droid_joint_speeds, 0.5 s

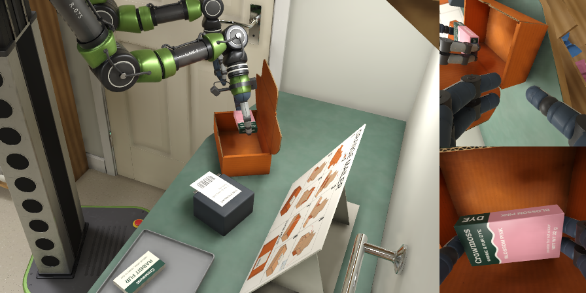R joints -32 16 77 -40 -101 -67, 544 -30 123, 18 3 -98, -12 99 1, 89, tips 0 -54 145, 12 52 146, -12 53 146. L joints 10 -3 101 10 -96 -77, 487 168 146, 29 -71 -64, -24 60 -76, 25, tips 0 22 145, 12 -20 146, -12 -20 146. Torso joints 745. Base. Camera 437 -1145 908, 2 78 -62, 100 -1 2

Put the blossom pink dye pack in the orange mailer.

[0.05, 0.12, -0.33, 0.02, 0.19, 0.11, 0.41, 0.000, 0.000, 0.000, 0.000, 0.000, 0.000, 0.000, 0.000, 0.000, 0.00, 0.00, 0.00, 0.00, 0.00, 0.00, 0.80, 0.000, 0.000, 0.000, 0.000, 0.000, 0.000, 0.000, 0.000, 0.000, 0.000, 0.000, 0.000, 0.000]
